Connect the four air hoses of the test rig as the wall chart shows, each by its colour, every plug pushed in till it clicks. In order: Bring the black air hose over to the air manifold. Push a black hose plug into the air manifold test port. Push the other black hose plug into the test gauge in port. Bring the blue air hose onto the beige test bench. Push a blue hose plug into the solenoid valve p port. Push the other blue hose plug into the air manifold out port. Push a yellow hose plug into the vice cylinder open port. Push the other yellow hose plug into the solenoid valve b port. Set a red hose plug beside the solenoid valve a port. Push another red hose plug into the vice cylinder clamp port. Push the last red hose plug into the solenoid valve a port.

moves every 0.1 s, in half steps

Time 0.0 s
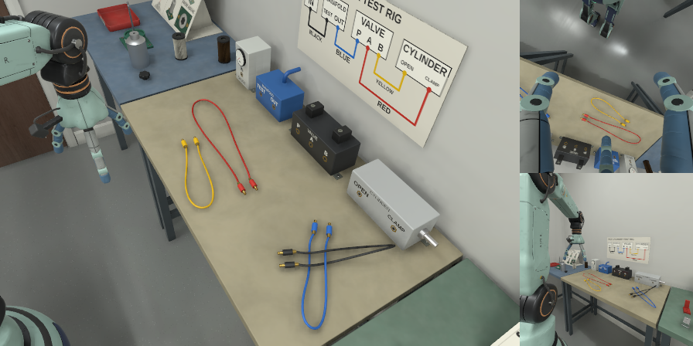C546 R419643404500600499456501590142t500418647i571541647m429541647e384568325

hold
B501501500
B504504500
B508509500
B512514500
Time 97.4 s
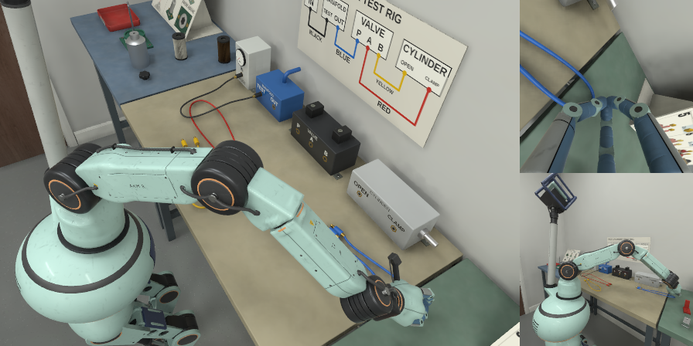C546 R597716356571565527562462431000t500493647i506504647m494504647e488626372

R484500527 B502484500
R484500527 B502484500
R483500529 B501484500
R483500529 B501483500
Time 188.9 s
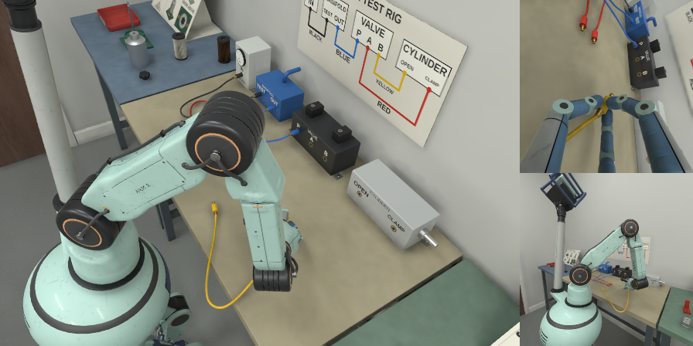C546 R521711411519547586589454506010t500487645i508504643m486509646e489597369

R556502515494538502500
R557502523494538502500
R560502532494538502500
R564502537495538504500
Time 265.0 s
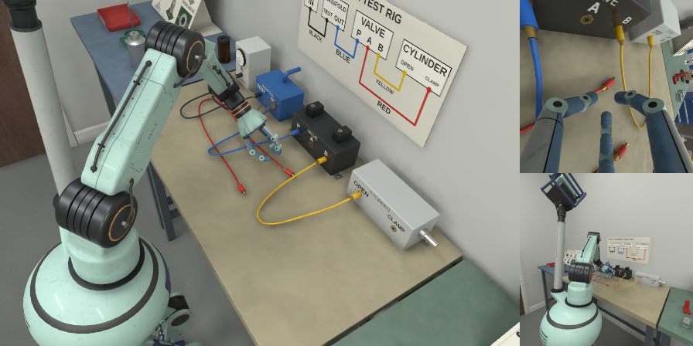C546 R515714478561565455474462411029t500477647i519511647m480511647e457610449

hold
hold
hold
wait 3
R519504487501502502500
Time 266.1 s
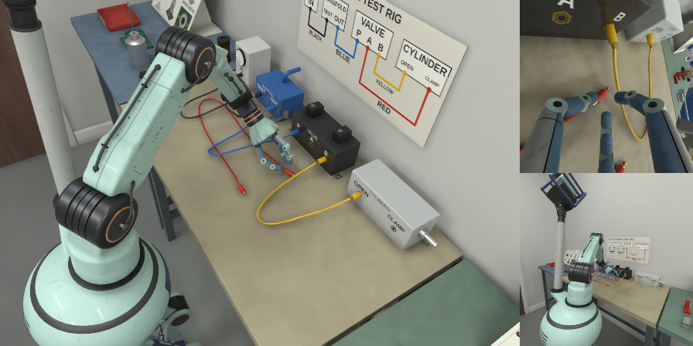C546 R523717471559565452471462412029t500477647i519511647m480511647e462612447

R526526483
R512522492
R503520497
R500518500
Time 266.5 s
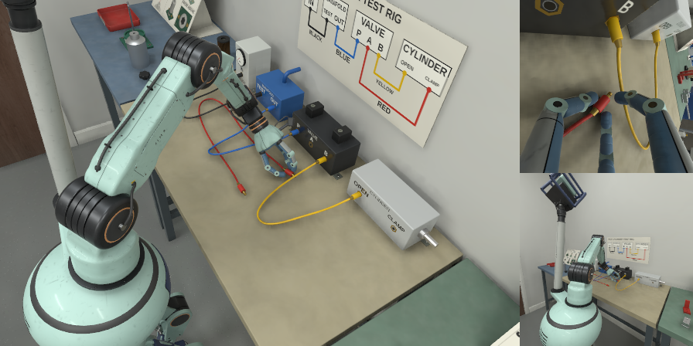C546 R527723469558566452470462413029t500477647i519511647m480511647e465615448

R500516500t500504500i497498500m503498500
R497514499t500503499i496498498m504497498
R499514498t500505498i491495496m507494496
R499512498t500506498i489494495m509492496
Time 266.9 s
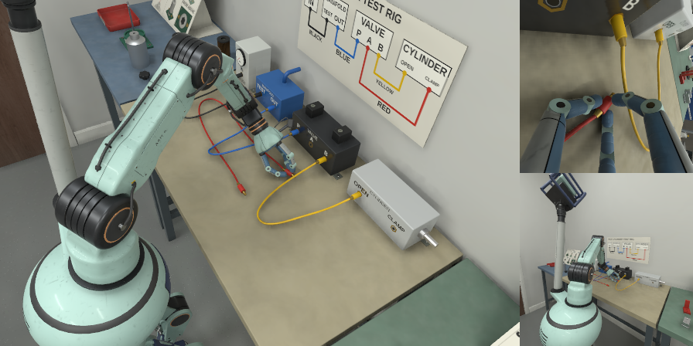C546 R527724469558566452470463412015t500485644i514508644m486510644e466616449

R499510498t500504499m507494497
R499510496
Rm506493497
hold
Rm505493497
R499508496i495497497m506492496
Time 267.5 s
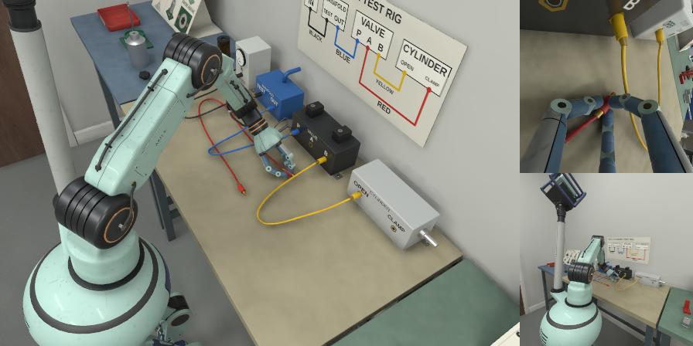C546 R527724469558566452470463412012t500486644i511506643m488510645e466617449

R499504496497502499500t500503499i494497497m507492496
R497498497494502496500
R495496498490500489500
R493494498486500484500t500505498i497499499
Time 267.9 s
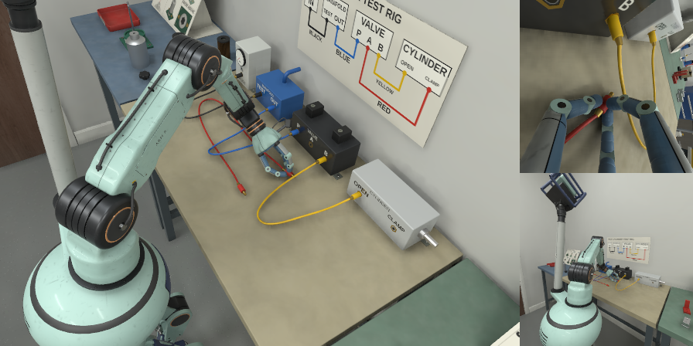C546 R526723468562559448467460414010t500485645i507504642m488509645e465618450

R492492501483500482500t500503499i503502502m502495498
R490492501483500482500i504502502
R489488498487500486500m502494498
R488486496490500489500t500501499m499497499
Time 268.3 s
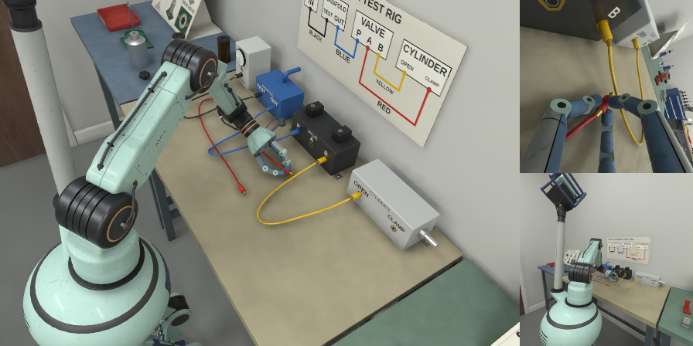C546 R524721468568546443462455419013t500484645i510506643m487509645e462623454

R488482496493500492500
R488482496496500495500t500503499m501497499
R492486496
R495492498
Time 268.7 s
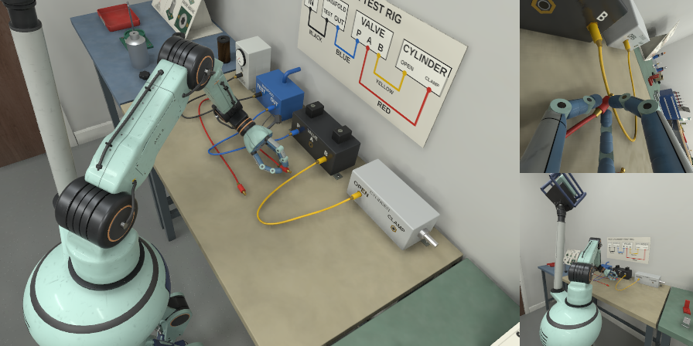C546 R522717467570542442461455420014t500484645i511506643m485508645e461621454

Rm503497499
Rt500502499
Ri500500501
hold
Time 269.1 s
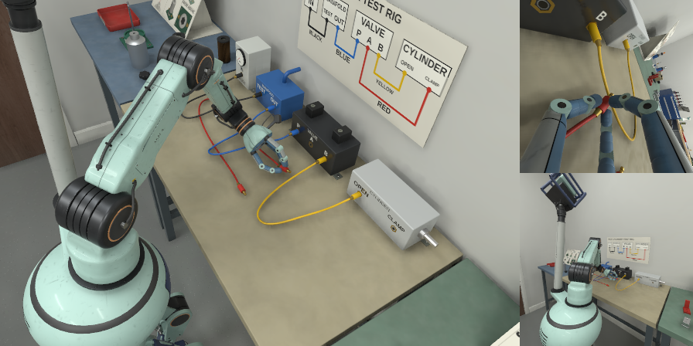C546 R522717467569542442461455420014t500484645i511506644m485508645e460621454

R497500499
R487496488501504497500
R474492473504508494500
R465490455506512492500
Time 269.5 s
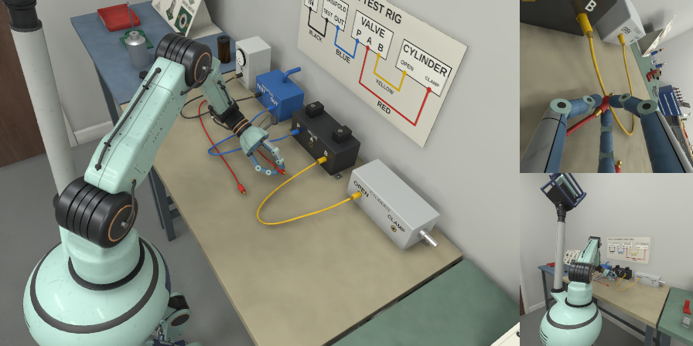C546 R519716464569542441457457420014t500484645i511506644m485508645e459619454

R461490437505514490500t500503499i499500500m503498499
R468490420505514490500
R477492409504514492500t500504499i498499499m505498498
R489494402502514495500t500505498i497498498m506496497
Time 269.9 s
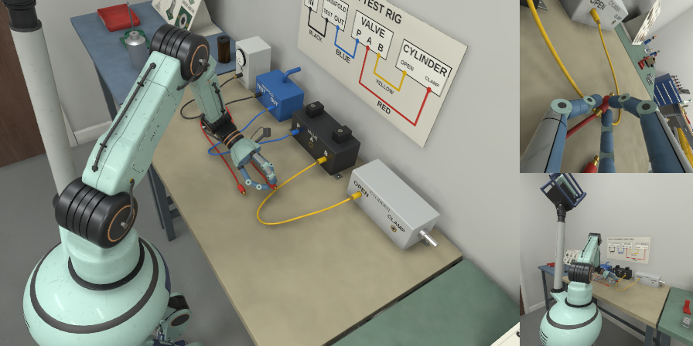C546 R512714445565539435446464424013t500485645i510506644m486509645e459612449

R498496403502512495500t500505498i496498498m507495497
R506500403502510495500t500506497i496498497m507494496
R511500403501508496500t500507497i496498498m508493496
R513502404501506497500t500504498i501500500m503495498
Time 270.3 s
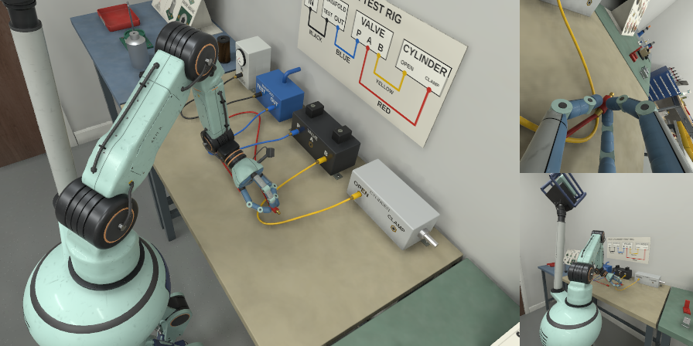C546 R513713423562538432440467427009t500485645i507504642m488509645e464607442

R515502404501506497500m504495498
R515502402501506497500
R515502404499506498500i501501501m503496498
R515502402499506498500t500503499i502501502m501496499
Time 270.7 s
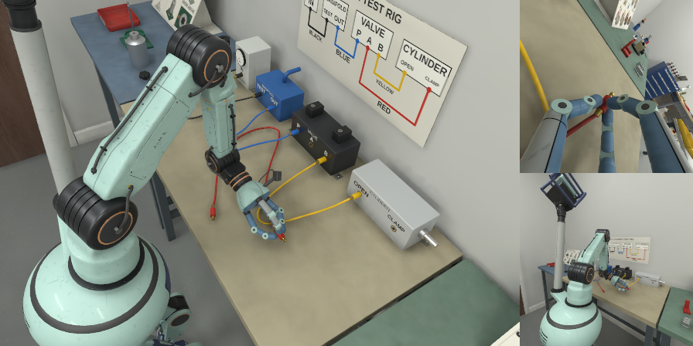C546 R516714402560538429437468429011t500485645i508505643m487509645e472604434

R517502401t500502499
R515502404502504499500t500503498i501500500m502496498
R515502404499506498500t500505498i498499499m504495498
R514502413499504498500t500506497i497499498m506495497
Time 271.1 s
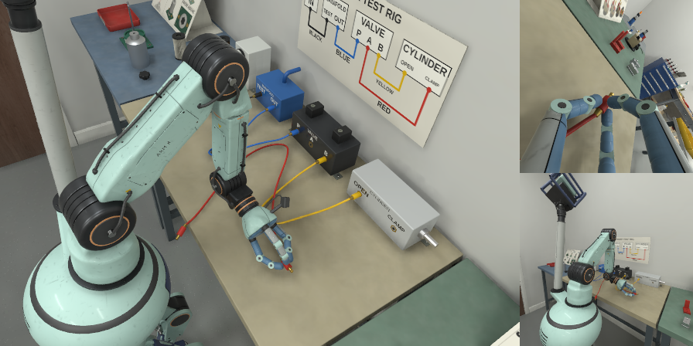C546 R520715380558537427434469432011t500485645i509505643m486509646e480604424

R511502422500502500500t500507497i496498498m507494496
R509502440500502500500t500507497i496498498m508493496
R506502458t500506497i498499499m506494496
R502500476t500504498i501500500m504495497
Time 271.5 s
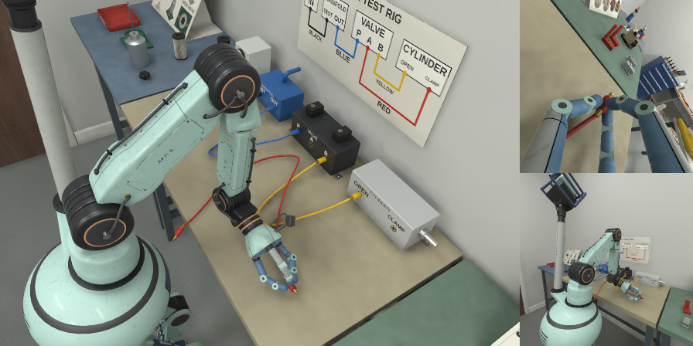C546 R521715368557538427433470432009t500485645i507504642m487509645e486604415

hold
R499500498
Rt500503499i502501502m502496499
R502500499t500502499i503502502m501497499
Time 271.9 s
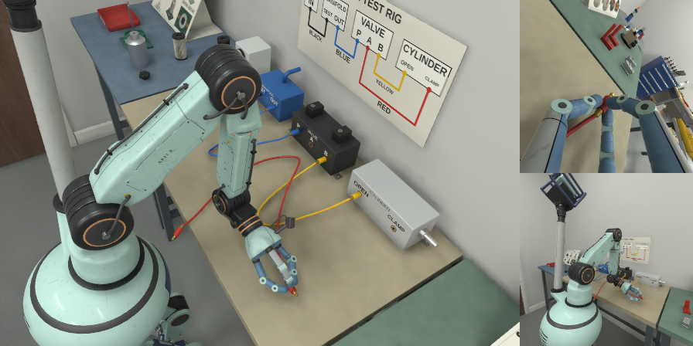C546 R521715368557538427433470432011t500485645i508504643m487509645e487604414

hold
hold
Rt500503499m503496499
R499500503
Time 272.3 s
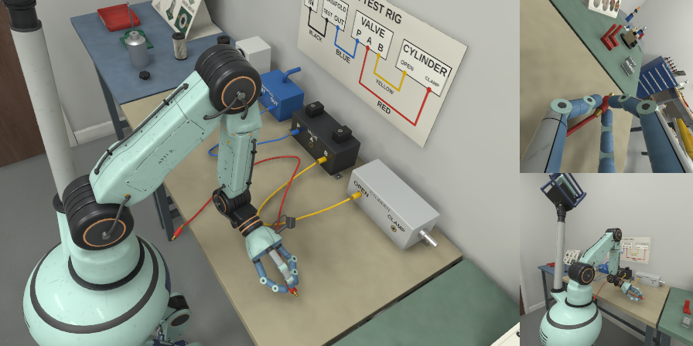C546 R521715368557538427433470432013t500484645i510506644m486509646e487604414

R492500520500502500500
R485502541500504500500
R479502562501504502500
R473502575499504503500
